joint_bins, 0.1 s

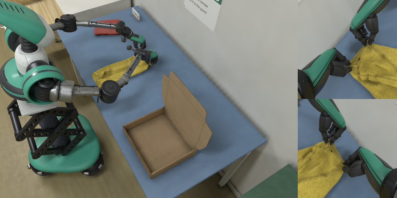R joints 83 26 -74 65 66 -47 13, 707 -69 51, 9 9 -99, 88 46 12, 0, tips 16 35 125, 21 49 125, 3 50 126, -13 47 122, -28 49 110. L joints 85 23 -77 63 67 -46 15, 709 49 52, 8 -10 -99, -88 46 -12, 0, tips 16 -38 125, 21 -52 126, 3 -51 126, -13 -48 122, -28 -49 109. Torso joints 199. Base. Camera 103 -1083 1194, 31 52 -80, 87 -50 1

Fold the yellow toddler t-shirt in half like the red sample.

128 135 128 143 119 127 138 0 128 128 128 128 128 128 128 128 128 128 128 128 128 128 128 129 135 128 143 118 128 138 0 128 128 128 128 128 128 128 128 128 128 128 128 128 128 128 128 128 128 128
